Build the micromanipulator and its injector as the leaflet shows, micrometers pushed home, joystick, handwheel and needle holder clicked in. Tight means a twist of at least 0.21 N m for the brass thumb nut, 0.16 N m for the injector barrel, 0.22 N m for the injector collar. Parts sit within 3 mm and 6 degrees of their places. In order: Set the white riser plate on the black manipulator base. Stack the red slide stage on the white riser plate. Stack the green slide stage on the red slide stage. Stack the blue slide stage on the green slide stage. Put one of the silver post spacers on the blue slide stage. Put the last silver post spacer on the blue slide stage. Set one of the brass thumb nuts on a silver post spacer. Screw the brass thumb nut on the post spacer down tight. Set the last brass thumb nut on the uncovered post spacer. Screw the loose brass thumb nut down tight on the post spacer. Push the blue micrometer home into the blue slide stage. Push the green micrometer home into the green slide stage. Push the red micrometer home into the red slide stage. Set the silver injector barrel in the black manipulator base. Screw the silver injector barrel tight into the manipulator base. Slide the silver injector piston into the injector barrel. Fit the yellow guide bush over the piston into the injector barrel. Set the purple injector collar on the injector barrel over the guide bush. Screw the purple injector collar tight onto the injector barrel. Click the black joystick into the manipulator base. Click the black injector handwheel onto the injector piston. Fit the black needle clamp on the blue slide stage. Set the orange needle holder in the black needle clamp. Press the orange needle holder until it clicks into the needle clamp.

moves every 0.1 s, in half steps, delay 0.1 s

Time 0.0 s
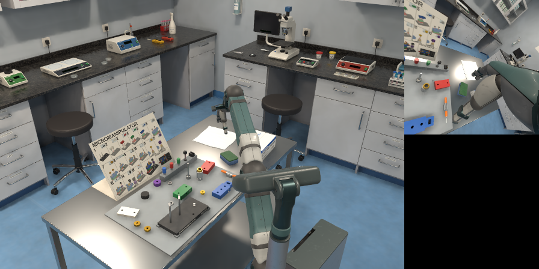C529 R521694628501600500479500598096t515488623i521606624m504606625e545691527

hold
R500498500
R500492500e500494500
R500486500e501484498
R500478500e501476498
R500472500e500470500
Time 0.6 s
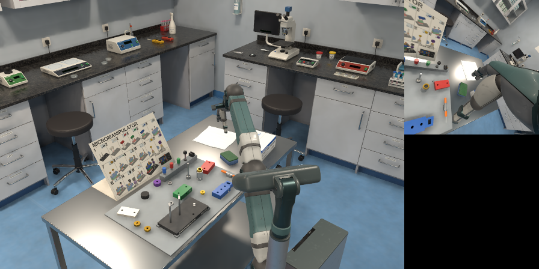C529 R521692628501600500480500598096t515488623i521606624m504606625e545688527

R500466500e500462500
R500458500e499460502
R500452500e499464508
R500446500e497474518
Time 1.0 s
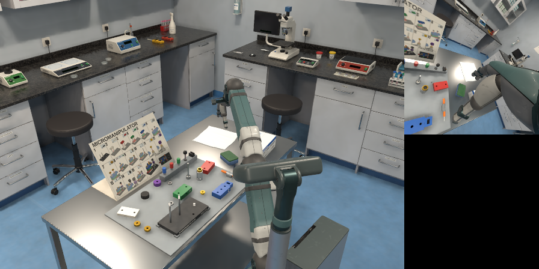C529 R521684628501600500480500598096t515488623i521606624m504606625e545681528

R500452500e497468512
R500456500e500464506
R500458500e499460502
R500456500e499458502
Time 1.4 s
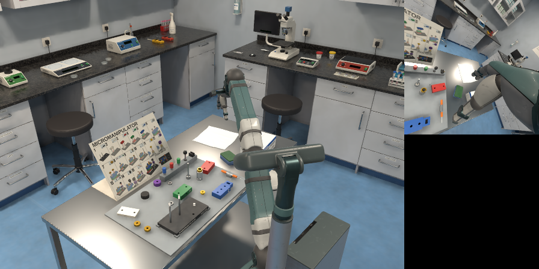C529 R521673628501600500480500598096t515488623i521606624m504606625e545674530

R500458500e500456500
R500460500e502454496
R500458500e500458500
R500458500e500458500
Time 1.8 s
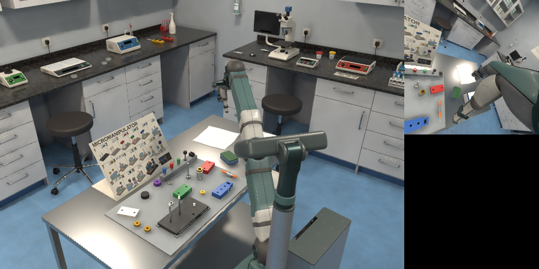C529 R521665628501600500480500598096t515488623i521606624m504606625e545665530

R500460500e501456498
R500458500e499460502
R500456500e498460504
R499458502e501456498
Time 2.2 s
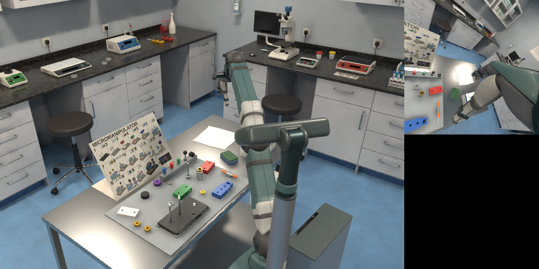C529 R521656628501600500480500598096t515488623i521606624m504606625e545656530

R500456500e500456500
R501456498e500458500
R500460500e502454496
R499458502e501456498
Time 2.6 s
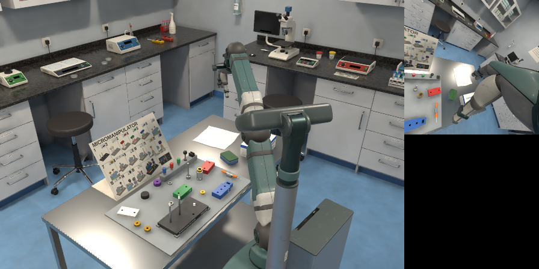C529 R521647628501600500480500598096t515488623i521606624m504606625e545647530

R500454500e498458504
R500456500e499458502
R500458500e502454496
R500456500e501456498
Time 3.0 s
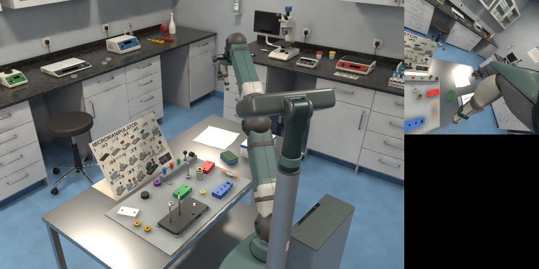C529 R521637628501600500480500598096t515488623i521606624m504606625e545638530

R500456500e501454498
R500458500e501454498
R500456500e500458500
R500454500e499460502
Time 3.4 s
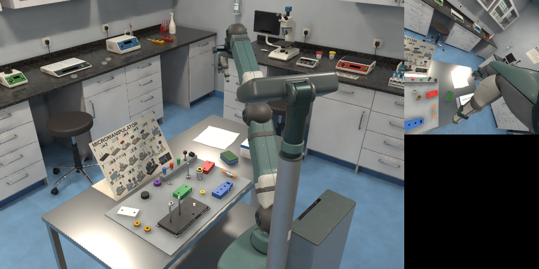C529 R521629628501600500480500598096t515488623i521606624m504606625e545629530

R500456500e500456500
R500458500e502452496
R500458500e502454496
R500456500e500456500
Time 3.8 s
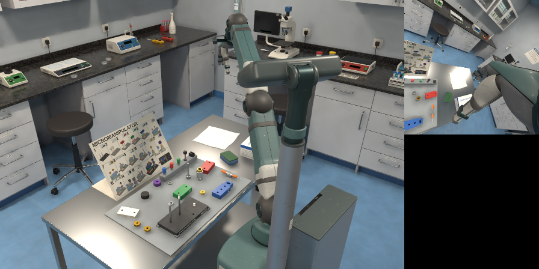C529 R521620628501600500480500598096t515488623i521606624m504606625e545619529

R500454500e499458502
R500454500e500456500
R500456500e501454498
R500458500e502452496
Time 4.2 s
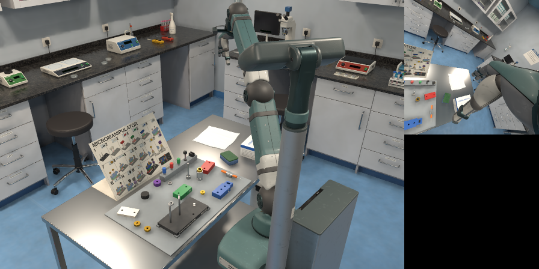C529 R521610628501600500480500598096t515488623i521606624m504606625e545610530

R500460500e501448492
R500466500e503442484
R500474500e504454486
R501480498e500472494
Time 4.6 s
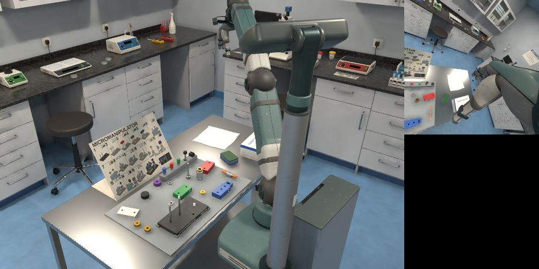C529 R521603628501600500480500598096t515488623i521606624m504606625e545599527

R500488500e500488500
hold
hold
hold
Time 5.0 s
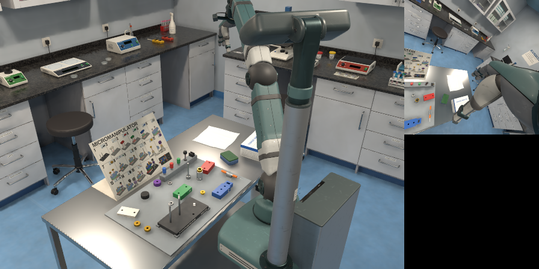C529 R521601628501600500480500598096t515488623i521606624m504606625e545598527

hold
B500500498
B500500493
B500500486
B500500478
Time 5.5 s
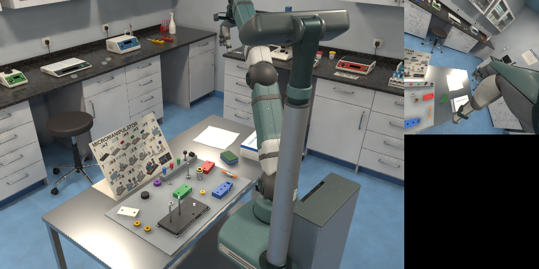C529 R524601628501600500481500598096t515488623i521606624m504606625e546598527

R502498501 B500500470
B500500463
R502500501 B500500457
R503500499 B500500450
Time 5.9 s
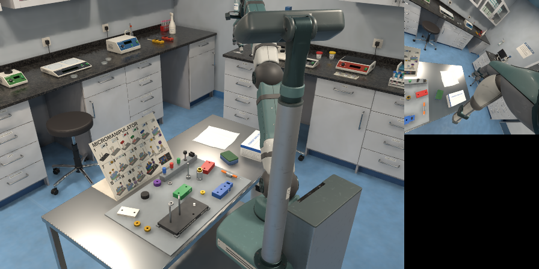C529 R541601632501600500491500600096t515488623i521606624m504606625e553598529

B500500444
B500500439
R502500501 B500500434
B500500429
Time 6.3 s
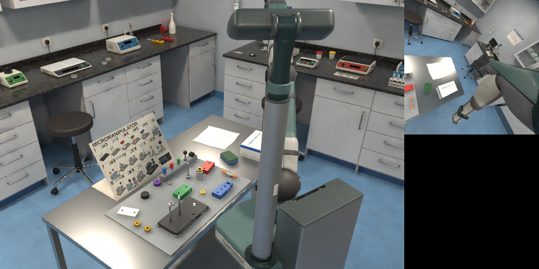C529 R575601634501600500512500599096t515488623i521606624m504606625e564598531

B500500425
B500500421
B500500418
B500500416
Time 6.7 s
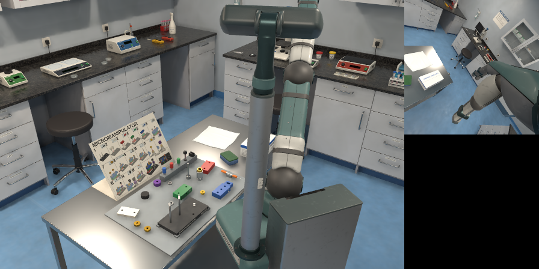C529 R614601627501600500534500594096t515488623i521606624m504606625e579598529

B500500414
B500500412
B500500412
B500500412
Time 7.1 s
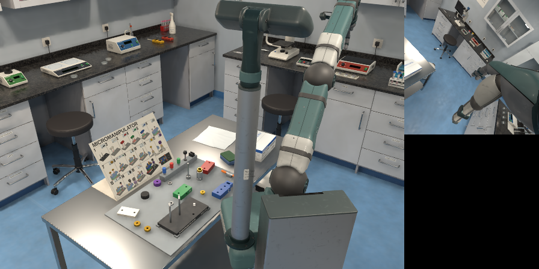C529 R648601613501600499554500584096t515488623i521606624m504606625e595598524

B500500412
B500500414
B500500417
B500500419
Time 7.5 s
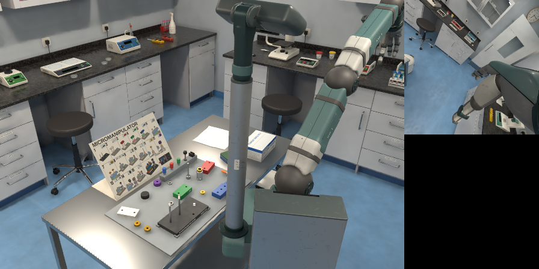C529 R686601584500600499575500566096t515488623i521606624m504606625e609598515

B500500422
B500500426
B500500430
B500500435
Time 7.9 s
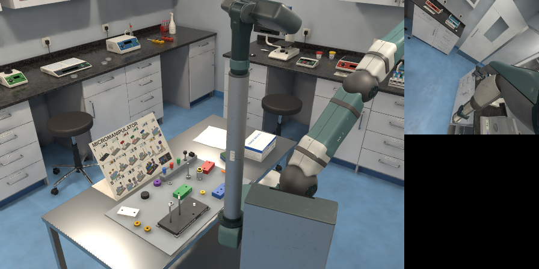C529 R708601556500600499587500549096t515488623i521606624m504606625e618598505

B500500440
B500500447
B500500453
B500500459
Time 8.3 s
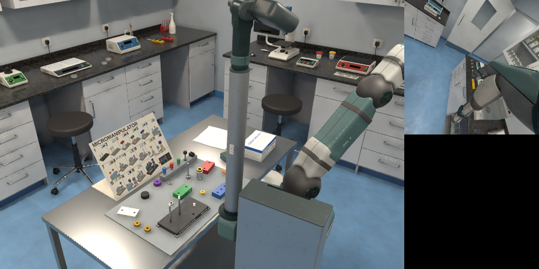C529 R720601534500600499594500535096t515488623i521606624m504606625e624598496

R499500502 B500500465
B500500473
B500500480
B500500488
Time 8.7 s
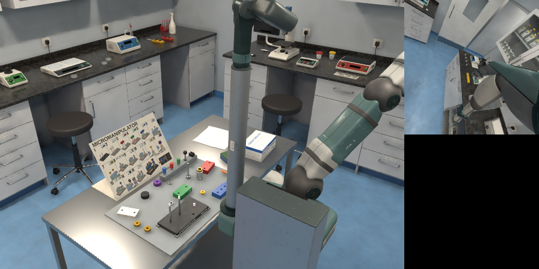C529 R725601523500600499596500528096t515488623i521606624m504606625e626598491

R499498502 B501500495
B510500499
R499500502 B525500501
B540500501
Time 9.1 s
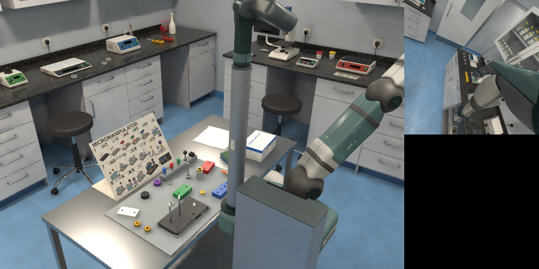C529 R728600526500600500596500528096t515488623i521606624m504606625e630598494

B547500501
B546500501
B535500501
B518500500
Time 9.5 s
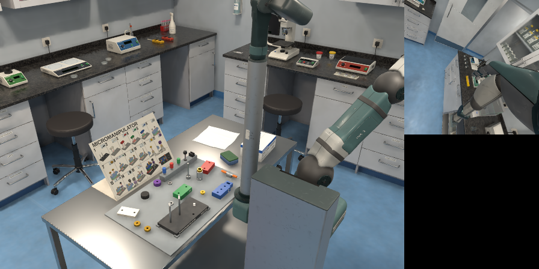C529 R740601540500600499596500528096t515488623i521606624m504606625e641598508

B505500503
B499500509
B499500517
B500500524
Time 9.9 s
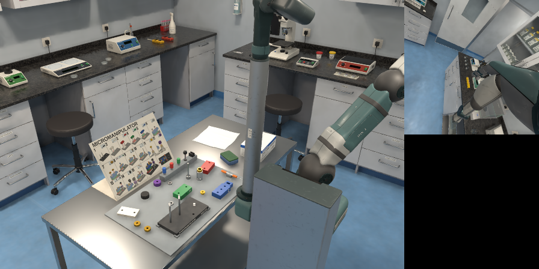C529 R738601545500600499595500531096t515488623i521606624m504606625e641598510

B500500532
R499500502 B500500540
B500500547
B500500553
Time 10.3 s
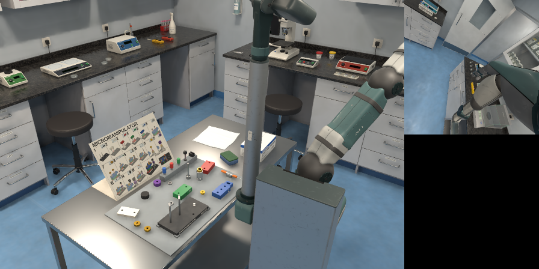C529 R729601564500600499591500542096t515488623i521606624m504606625e638598517

B500500559
R499500502 B500500564
B500500569
B500500574
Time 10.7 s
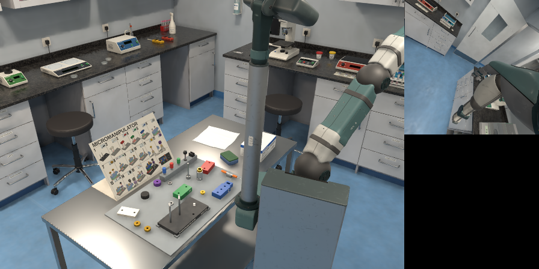C529 R714601587500600499583500556096t515488623i521606624m504606625e631598527

B500500578
B500500581
B500500584
R498500499 B500500586
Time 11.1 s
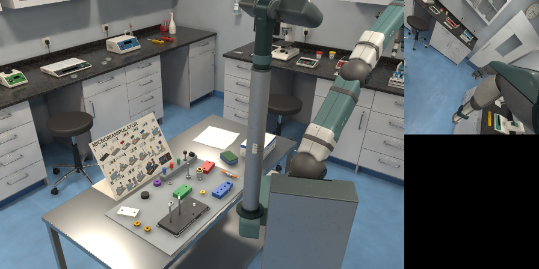C529 R682601619500600500565500576096t515488623i521606624m504606625e619598537

B500500587
B500500588
B500500588
B500500587
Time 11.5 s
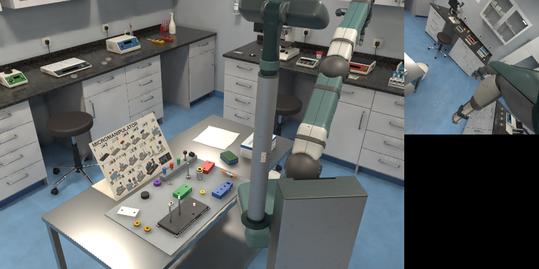C529 R650601638500600500546500589096t515488623i521606624m504606625e604597545

B500500585
B500500583
B500500580
B500500576
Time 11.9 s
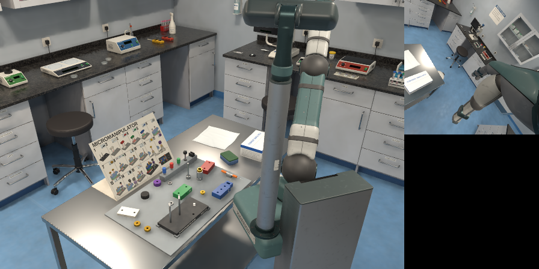C529 R610601649501600500524500597096t515488623i521606624m504606625e589597548

B500500571
B500500566
B500500562
B500500556
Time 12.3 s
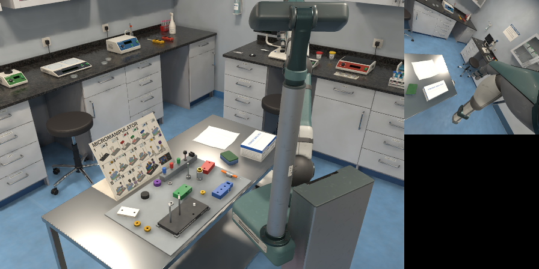C529 R574601652501600500502500600096t515488623i521606624m504606625e576597548

B500500550
R502500501 B500500542
B500500536
B500500528
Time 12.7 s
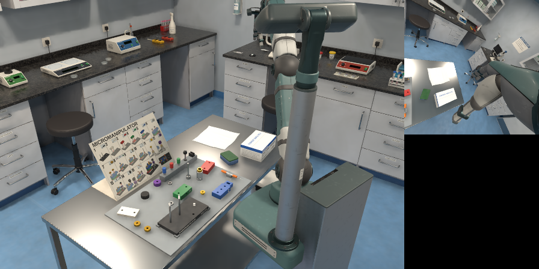C529 R556601650501600500491500600096t515488623i521606624m504606625e568598547

B500500521
R500498500 B500500513
R502498501
hold
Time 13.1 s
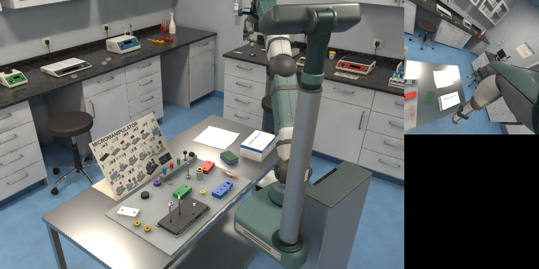C529 R549601649501600500487500599096t515488623i521606624m504606625e565598547

hold
R501500498
hold
hold
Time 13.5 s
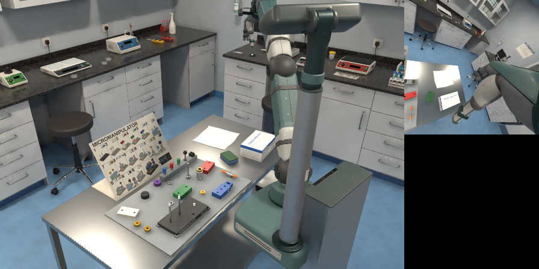C529 R549601649501600500487500599096t515488623i521606624m504606625e565598547

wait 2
Rm500499500
Ri498500500m500485500
Ri496500500m500453485
Ri495500500m501445465
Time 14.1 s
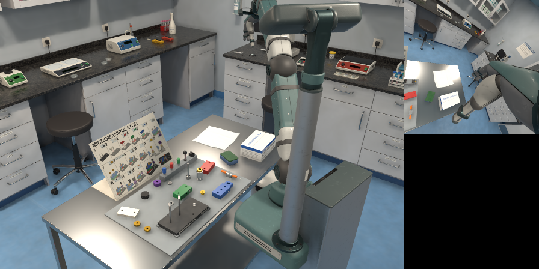C529 R549601649501600500487500599092t515488623i519606624m504585624e565598547

Rm502459453
Ri498500500m502483465
Rm501495483
hold
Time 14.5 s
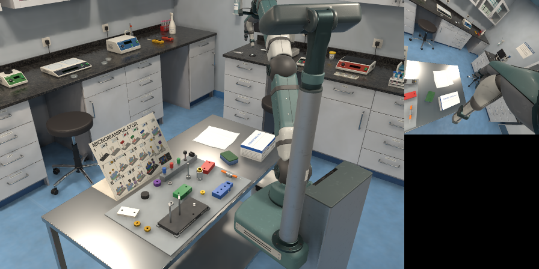C529 R549601649501600500487500599072t515488623i516605624m506545578e565598547

Rm500499498
R488508493t500504501i500496501m500500499
R469526480500500504500
R446548464501498507500t500506501i500495501
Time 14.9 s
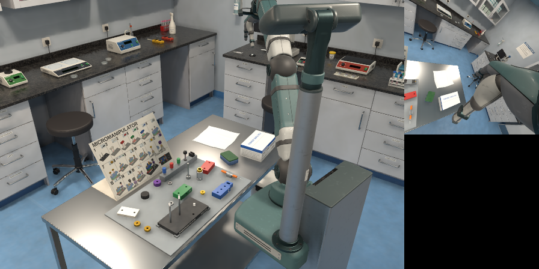C529 R547604648499600500487500599067t515491624i516602625m506544574e565594542

R426572449502496510500t500506501i500494501
R417588445502496510500t500513502i500487502m500500498
R414596446501494509500t500504501i500495501m500500499
R413596448501492509500t500509501i500491501m500500498
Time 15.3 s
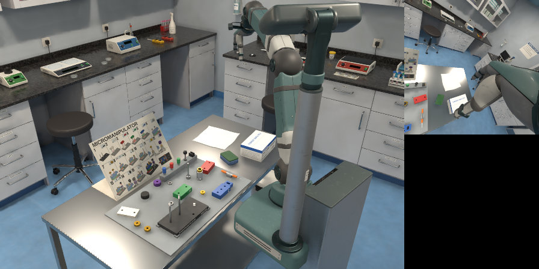C529 R533618638494600501485498599053t515500625i516592626m506544573e564585524

R412598446499492508500t500495499i500506499m500500501
R412598446498492510500
R412598446498492510500
R412598447499490508500
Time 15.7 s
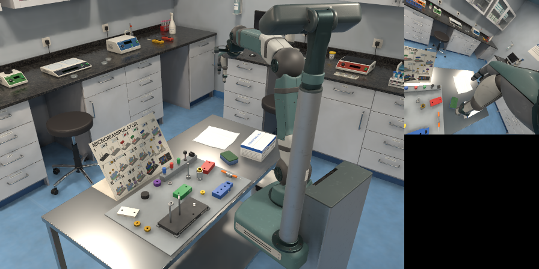C529 R512641626487599500478497598058t515497625i516597626m506544574e562583517

R412598446499490508500
R412598446498490510500
R412598446498490510500
R412598447498490510500
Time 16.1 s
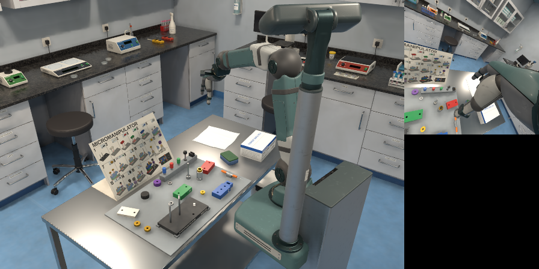C529 R497659617482598499472496596059t515496625i516597626m506544574e558584517

R412600447496490509500
R414600446496490509500
R414600446497490507500
R414600446497490507500
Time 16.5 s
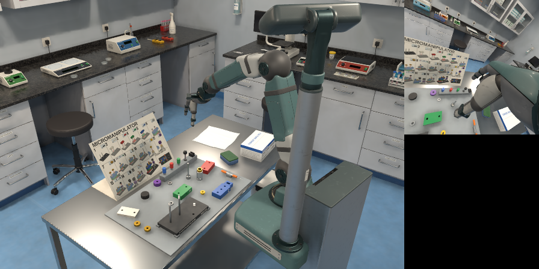C529 R477682605476597495465496594059t515496625i516597626m506544574e550587522

R413600448496490509500
R413600448496492509500
R413600448496492509500
R413600448496492509500
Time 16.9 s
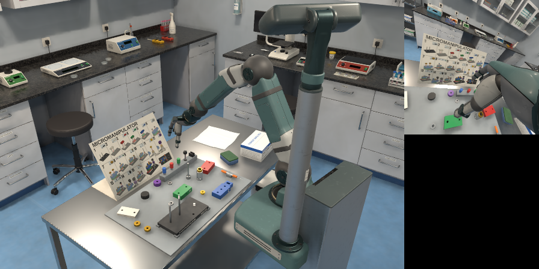C529 R459703594471595490459497591059t515496625i516597626m506544574e536595529

R415602449496492509500
R415602449496492509500
R415602449494492508500
R417602450494494508500
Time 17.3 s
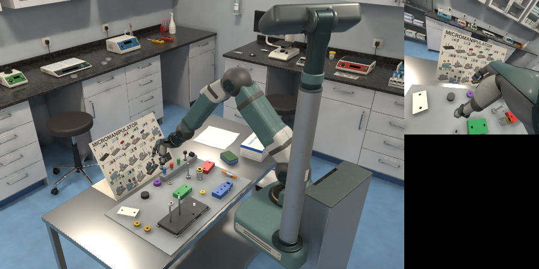C529 R444721585467593486455497589059t515496625i516597626m506544574e520609534

R417602450494494508500
R419602450494494508500
R418604452494496508500
R425600457494498508500
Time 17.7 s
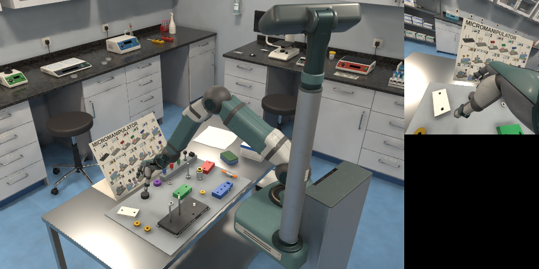C529 R427743574463591480451499587059t515496625i516597626m506544574e505628534

R436592462494498508500
R455572472495500507500
R479546489
R494524500
